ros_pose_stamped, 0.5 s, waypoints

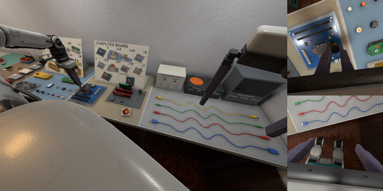R 370 -46 297, 0 0 -100, 0 -100 0, 128. L 265 727 74, 0 0 -100, -20 98 0, 23. Head 38 46. Camera 133 49 495, 54 42 -73, 61 -79 0
right_pose: {position: {x: 0.3702, y: -0.0463, z: 0.2970}, orientation: {x: -1.000, y: 0.000, z: 0.000, w: 0.000}}
right_gripper: {position: 0.1280}
left_pose: {position: {x: 0.2652, y: 0.7265, z: 0.0741}, orientation: {x: 0.103, y: -0.995, z: 0.000, w: 0.000}}
left_gripper: {position: 0.0233}
head: {pan: 0.659, tilt: 0.811}

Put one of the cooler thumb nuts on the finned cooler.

right_pose: {position: {x: 0.3701, y: -0.0463, z: 0.2970}, orientation: {x: -1.000, y: 0.001, z: 0.000, w: 0.000}}
left_pose: {position: {x: 0.2648, y: 0.7260, z: 0.0666}, orientation: {x: 0.102, y: -0.995, z: 0.000, w: 0.000}}
left_gripper: {position: 0.0000}
head: {pan: 0.657, tilt: 0.811}
